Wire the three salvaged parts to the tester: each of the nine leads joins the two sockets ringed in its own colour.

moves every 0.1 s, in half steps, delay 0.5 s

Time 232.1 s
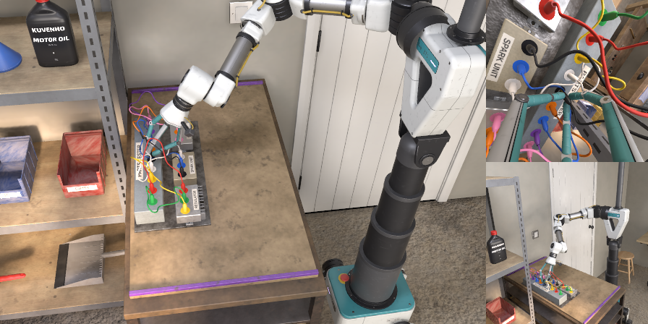C544 R433783547448585491416447488009t500489697i507506698m489505699e531688614

R504494495509500510500
R507496492517500519500
R510500491515500518500
R506500494
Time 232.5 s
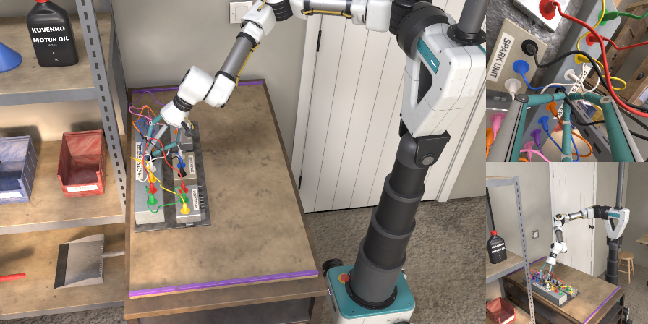C544 R432783547448585491416447488009t500489697i507506698m489505699e531688614

R504504495
R503508499
R503508497
hold
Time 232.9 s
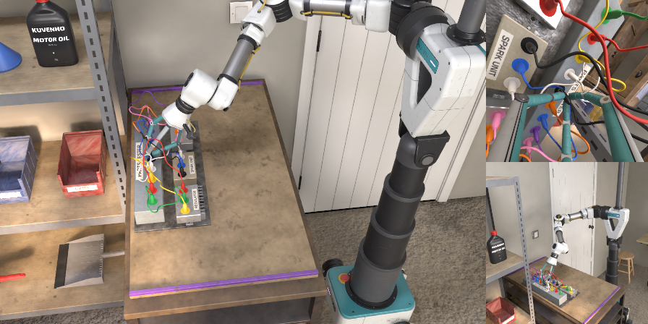C544 R433782547442581497420442484009t500488697i507506698m489505699e531690614

hold
R503506499
hold
hold
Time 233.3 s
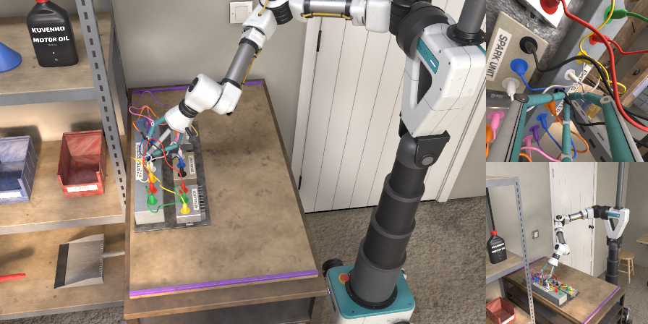C544 R433783547440580497421441484009t500489697i507506698m489505699e531691614

hold
R503498499
R503492499
R503492503498500499500
R506494506496500501500
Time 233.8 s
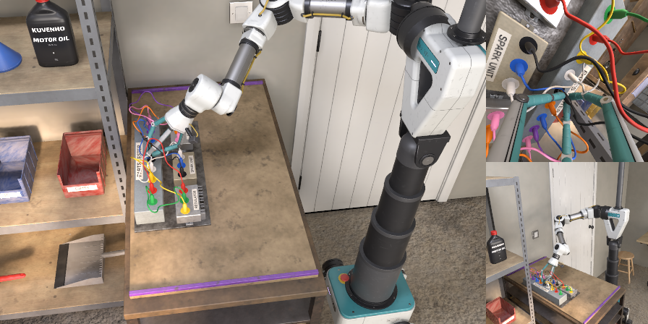C544 R432783547440580497421441484009t500489697i507506698m489505699e531691613

hold
R505498504
R503504499
R503508497
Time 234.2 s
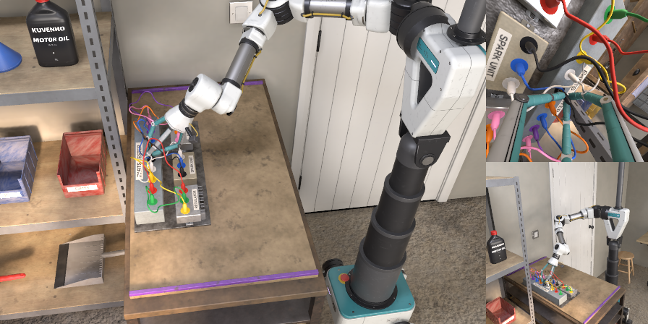C544 R432783547441580497421441484009t500488697i507506698m489505699e531691614

R503508497
hold
hold
hold
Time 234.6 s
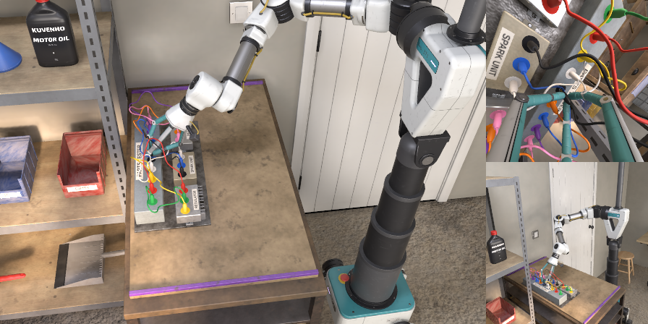C544 R433783548440580496421440485009t500488697i508505698m489505699e532691616

hold
hold
hold
R503498499
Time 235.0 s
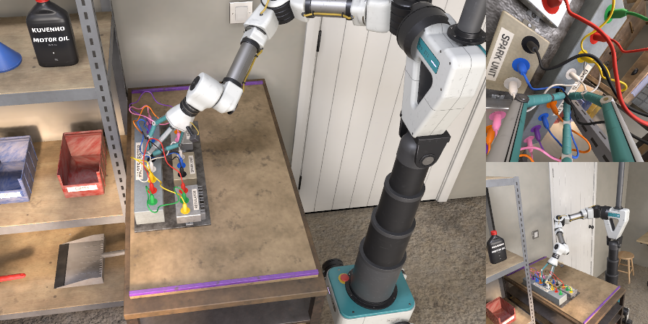C544 R433783547440580496421440485009t500489697i508506699m490505699e532692615

R503492499e499488502
R498492499495500496500
R495492496492500493500
hold
R499496497
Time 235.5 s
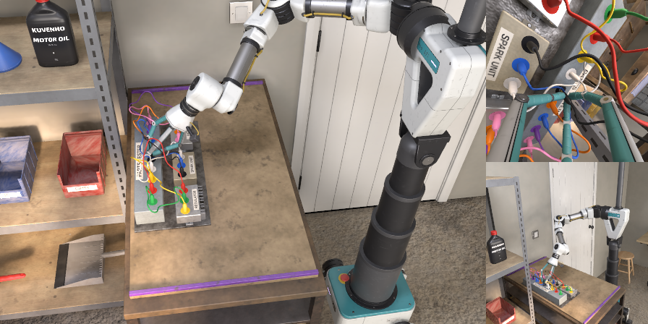C544 R433783547440580496421440485009t500489697i508506699m490505699e532692615

R503504497498500499500
R503508497
R503508499
hold
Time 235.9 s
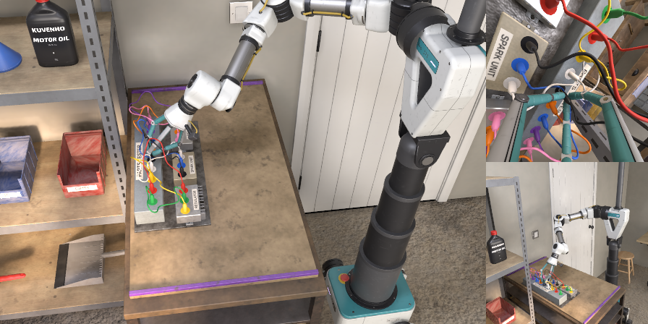C544 R432782547443582493419442487009t500488697i508505699m490505699e532689615

R503506499
hold
hold
R503492499
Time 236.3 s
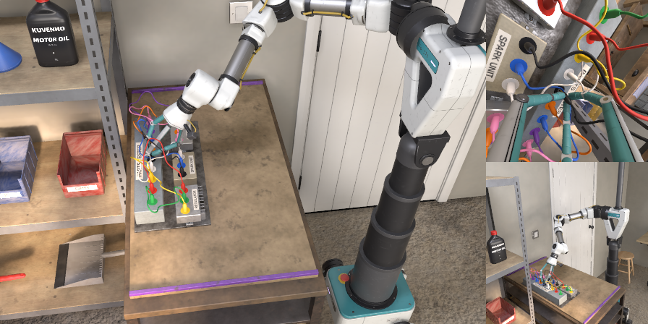C544 R432783547443582492419442488009t500489697i508505699m490505699e532690615

R503478499
R501458498
R501442496
R501434496
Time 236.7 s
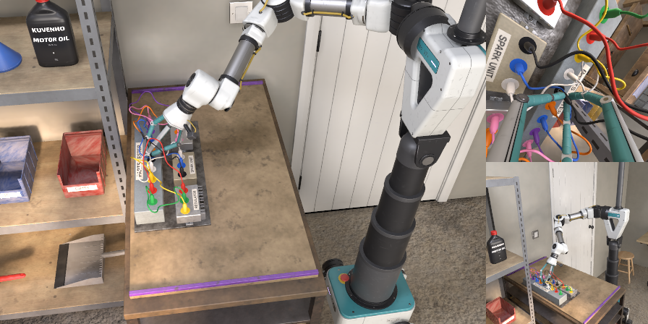C544 R432783547443581492419442488009t500489697i508506699m490505699e532690615

R504436495e501464509
R502446494
R502460494
R501476496
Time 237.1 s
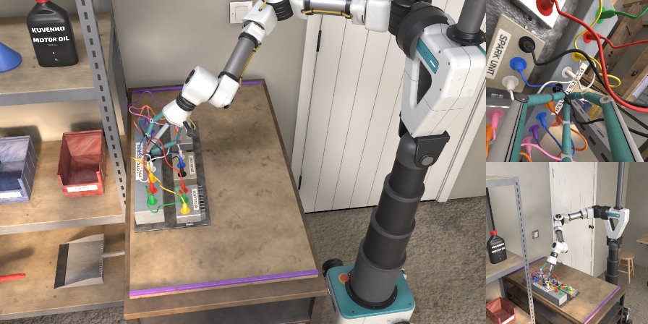C544 R432778547443582492419442488009t500488697i508505699m490505699e532687617

hold
hold
hold
hold
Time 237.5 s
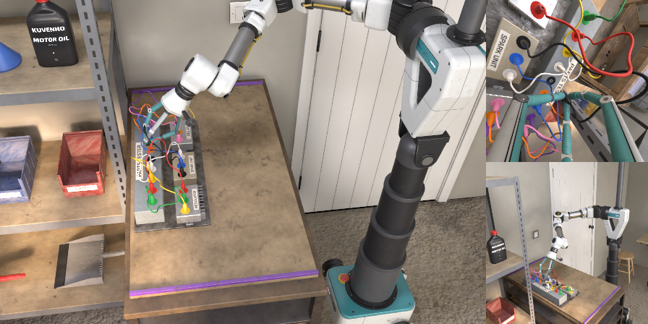C544 R432769546443582492419442488009t500488697i508505699m490505699e532682618

hold
hold
R501508496
R501518496
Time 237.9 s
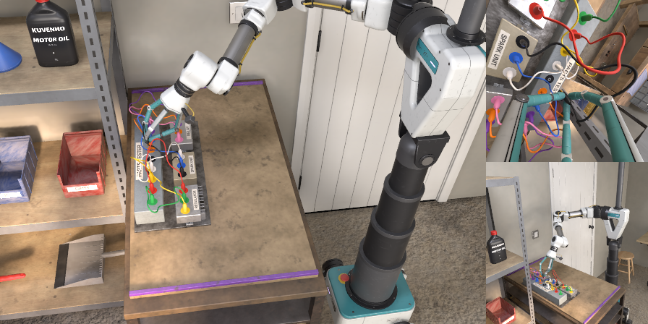C544 R432767546443582493419442488009t500488697i508505699m490505699e532682618

R501532496
R501538496
R504540499
R508536503
R508522503
R506510502
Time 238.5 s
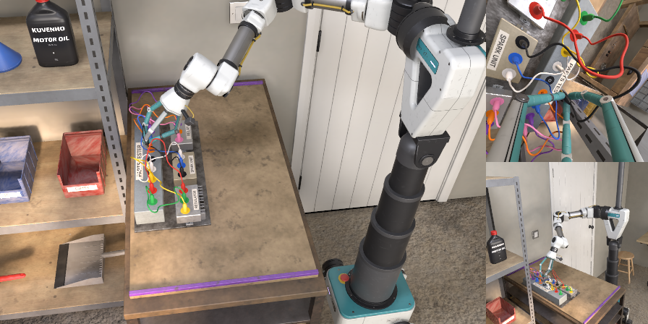C544 R431770546443582493419442488009t500488697i508505699m490505699e531683617

hold
R503498499
hold
hold
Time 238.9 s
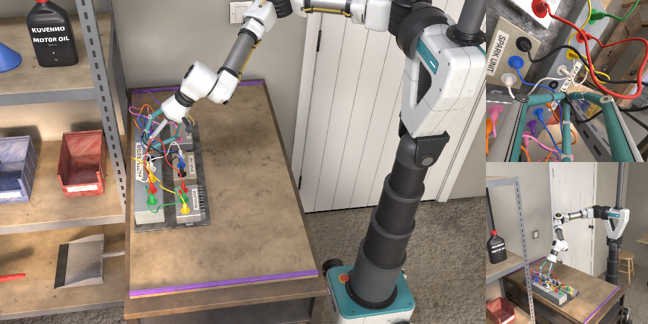C544 R432777547443582493419442488009t500488697i508505699m490505699e532687616

R503508499502500494500
R504518501502500488500e490492481
R503524499
R503520499
R503518497501500498500
R503514499
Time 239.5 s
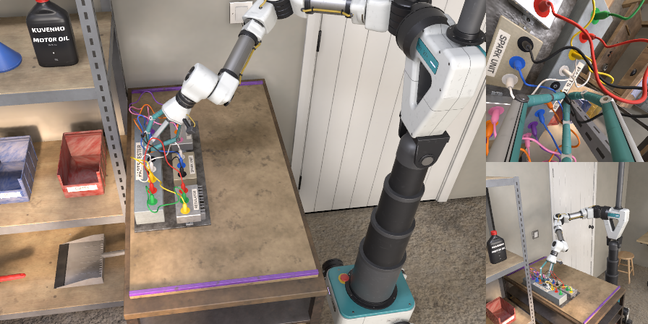C544 R432778547443582493419443488009t500488697i508505699m490505699e532688616

R503508499
hold
hold
hold
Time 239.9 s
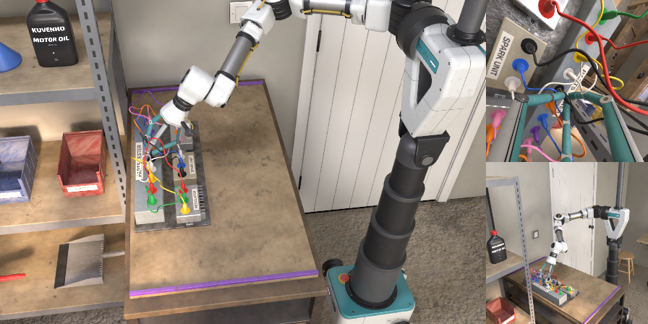C544 R432782547447585493416447487009t500488697i508505699m490505699e530688614

R503508499t500517494i474484487m528485487
R504512499t500519492i472483485m530484485
R504518499i471483485
R504520499
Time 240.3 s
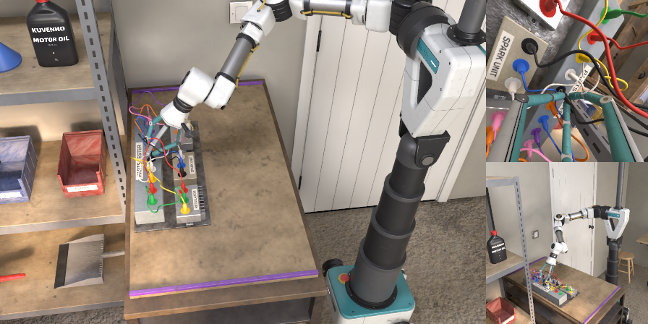C544 R432783547447585493416447487009t500488697i508505699m490505699e530688613

R504522499
R504524499
R506524500
R506528500
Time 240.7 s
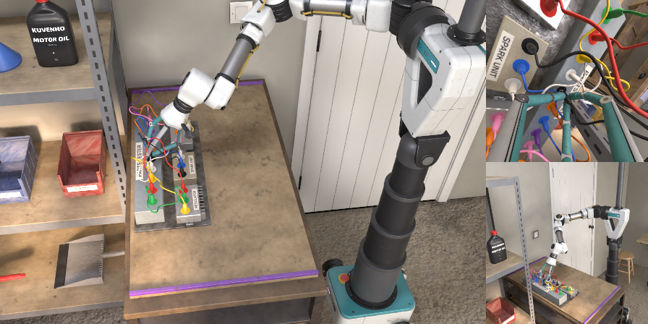C544 R432784547447585493416447487008t500490696i507506698m490505699e530689613

R506530502
R506532502
hold
hold
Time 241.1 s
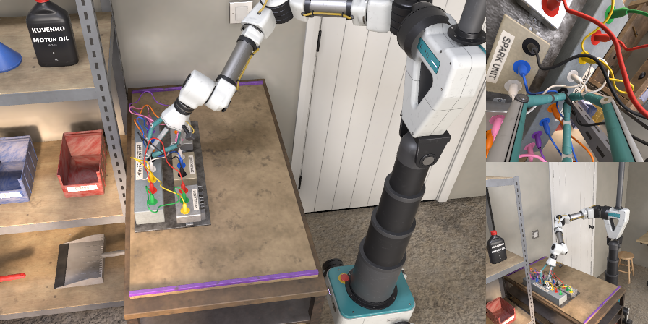C544 R433786547447584493417446487008t500491695i507507698m490506699e531690613

hold
R502512501t500513496i473479485
R503498499t500508499i481483490m523486490
R501494498t500498503i496492497m508495497e498490499
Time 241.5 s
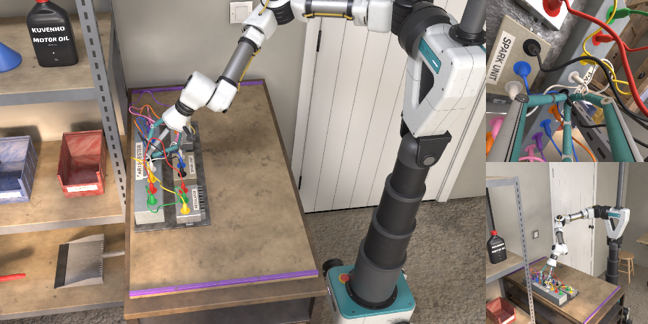C544 R433787547446584493417446487008t500493694i506509698m489507699e531691613

R503496499502500494500t500491504i507500500m497502500e494486494
R498492499504500482500t500491504i509501501m496504501
R494484498505502468500t500491503i509501501m496504501
R489472496506500453500i507500502
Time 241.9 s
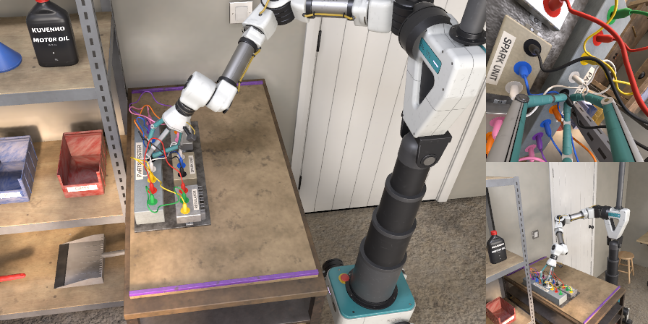C544 R433786547447584493417446487008t500492695i506508698m489506699e531691613

R488466491507500447500t500502500i501498501m502499500
R493468489505500451500t500506500i496498501m505497500
R500476487504500461500t500506500i494498500
R503484492503500475500t500501500i494498500m505497500
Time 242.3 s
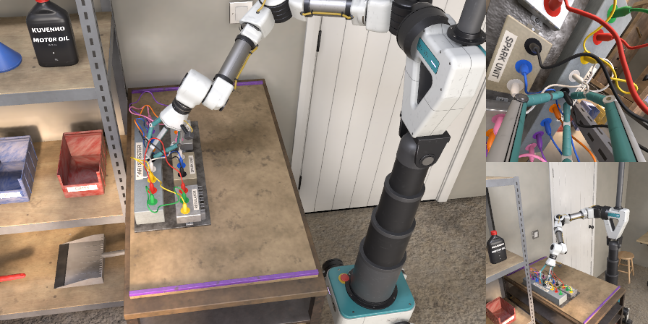C544 R432786548455589495412454487020t500483700i513509699m486508700e528687610

Rt500499499i494497499m505497499
R504496499i494497499
R504498499500500500500i495497500m505497500
R504502499i496497500
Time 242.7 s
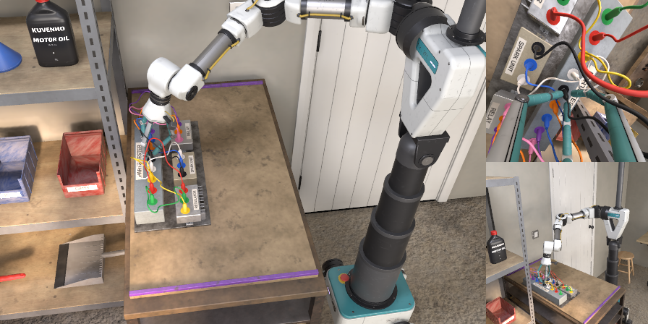C544 R432782547481598498403481486014t500486700i513507700m489507700e523683593

R506508500t500501500i498499499m502499499
R507516498t500506498i492496496m507496496
R509522499t500511497i487493494m512493494
R508526501t500511497i486491494m514491494
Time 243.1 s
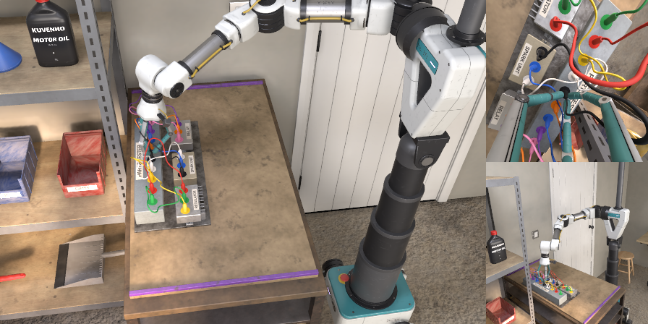C544 R432781547486599498402486486007t500486699i507504700m493504699e522684589

R508530501
R508534501
R508538501
hold
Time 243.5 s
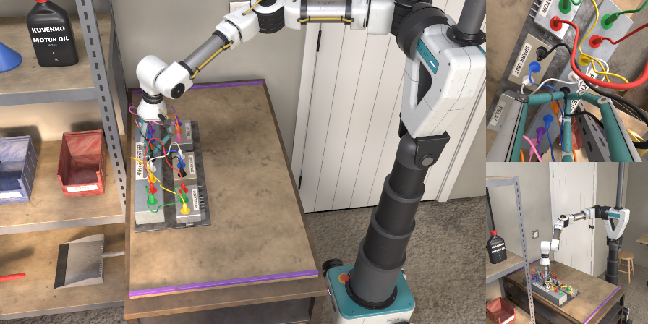C544 R432782547486599498402486486005t500487698i505504699m494505699e522684589

hold
R508534503
hold
hold
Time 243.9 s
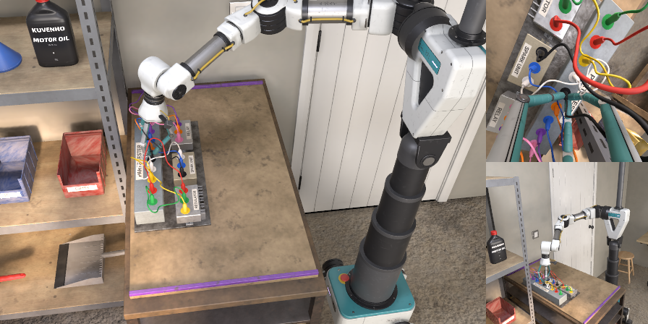C544 R432783547485599498402485486005t500489698i505505699m495506699e522685589

hold
hold
R506510500e498500493
R503494499
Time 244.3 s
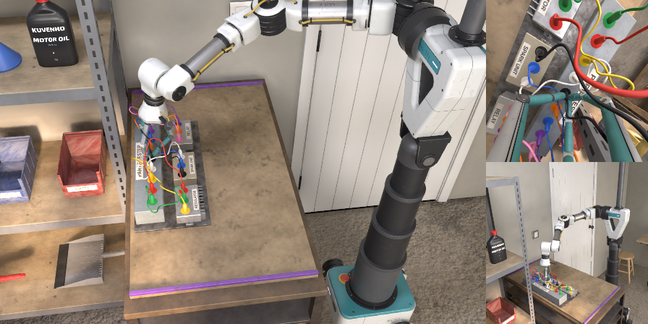C544 R432784547485599498402485486005t500490698i505506699m495507699e522686589

R501492498t500503499i493493497m506492497
R503490499t500495500i505500499m494499499
R504488499t500490501i514506500m487505500
R506478500t500498501i507503501m493501501
R509456499t500495501i508504501m492504501
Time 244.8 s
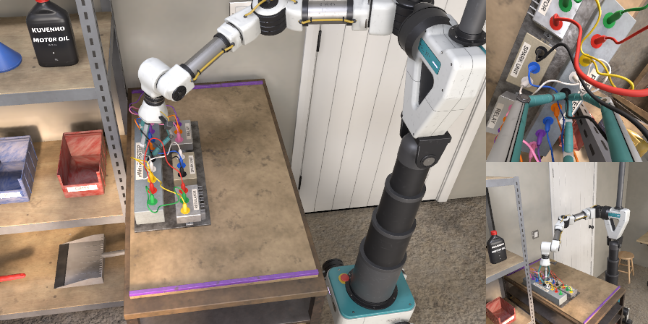C544 R432783547485599498402485486005t500489698i505505699m495507699e522685588

R515430499t500491501i508504501m492504501
R522398499499500504500i508505500m492505500e507442545
R527370501t500493500i507504500
R537352503499498504500i505504500
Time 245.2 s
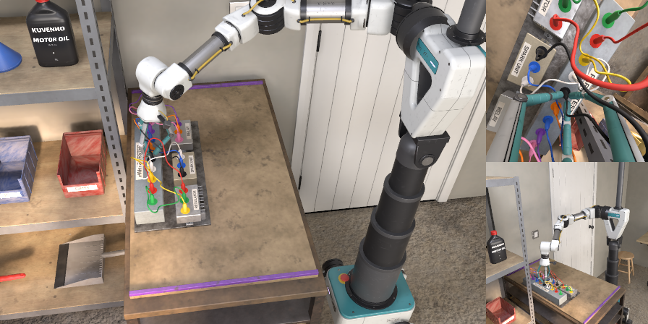C544 R432782547486599498402486486022t500482699i514509699m486509699e522684589

R549340505499494504500t500500499i506505500e525414565
R585378524501490498500t500501500i501501500
R611428540502484494500i499499500
R627478555502480488500
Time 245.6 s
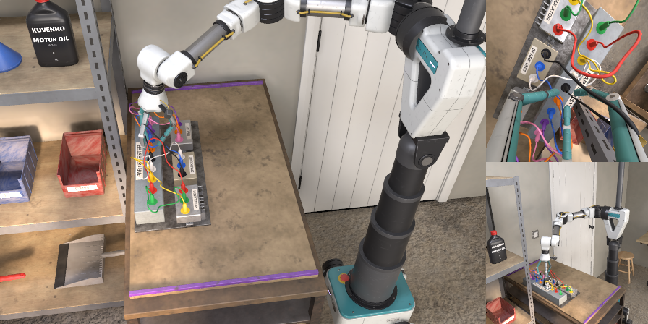C544 R435770548485599498402485486037t500473700i520510700m478513700e523676596

R634506566503476486500e557500606
R632526571503476486500i499499499e561508601
R627538578505474487500e565512596
R624548581505474487500e567520590
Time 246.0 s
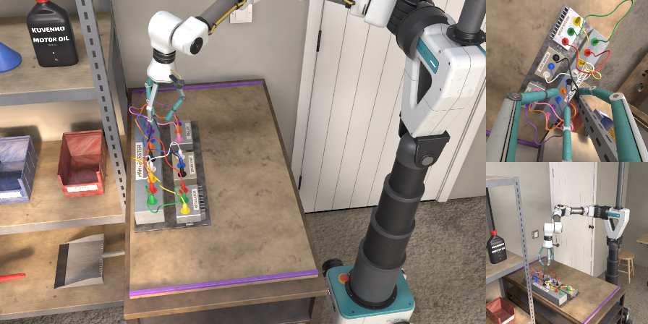C544 R446747551484599497403484481041t500474699i524514700m477513700e529662611

R617550583505476487500e569524585
R607548580504480489500e568526576
R595544571503484491500e565526566
R578534556503490492500e556522552
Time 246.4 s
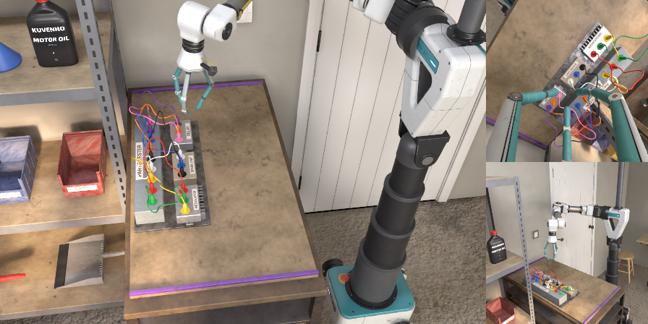C544 R469750564491600497406491467040t500474700i523513699m477513700e540663629

R560526541e545518540
R536514524
hold
hold
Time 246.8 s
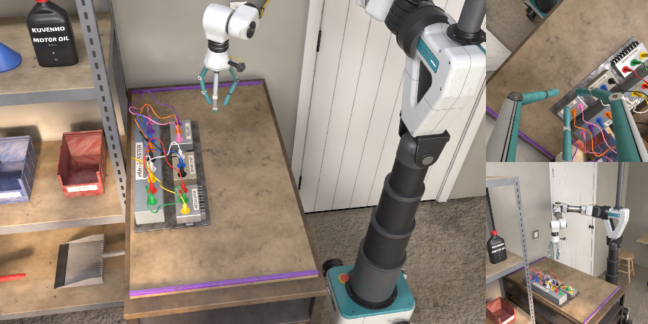C544 R488759578498600499411497455040t500474700i523513699m477513700e552667643

hold
hold
hold
hold
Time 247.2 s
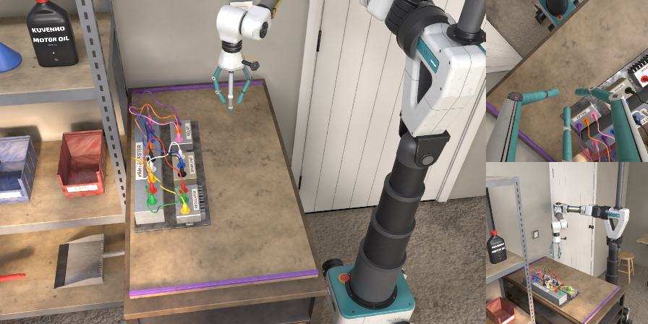C544 R495762584500600499412499453040t500474700i523513699m477513700e558669648

hold
hold
hold
hold
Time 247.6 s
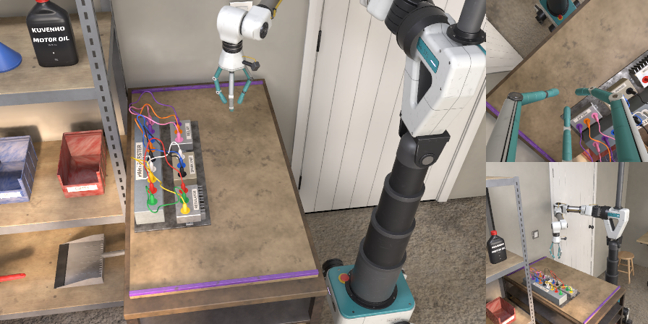C544 R495763584500600500412500453040t500474700i523513699m477513700e558669648

hold
hold
hold
hold
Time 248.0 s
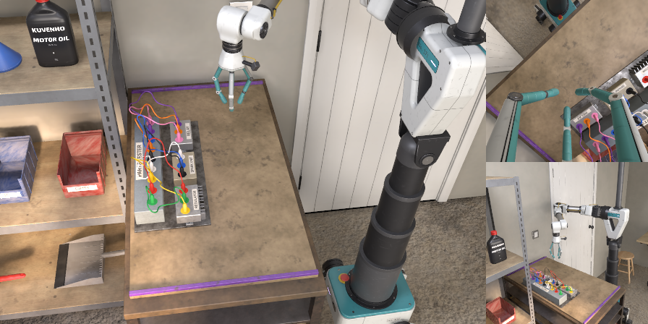C544 R495763584500600500412500453040t500474700i523513699m477513700e558669648

hold
hold
hold
hold
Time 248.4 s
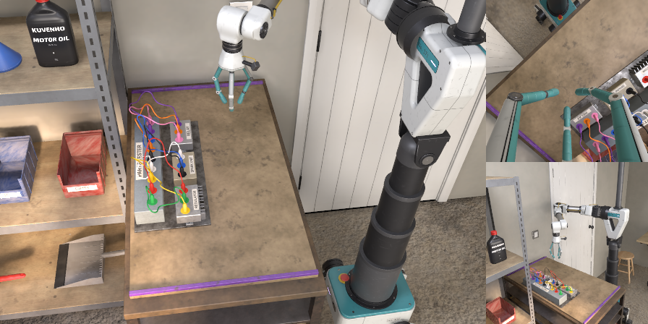C544 R495763584500600500412500453040t500474700i523513699m477513700e558669648

done
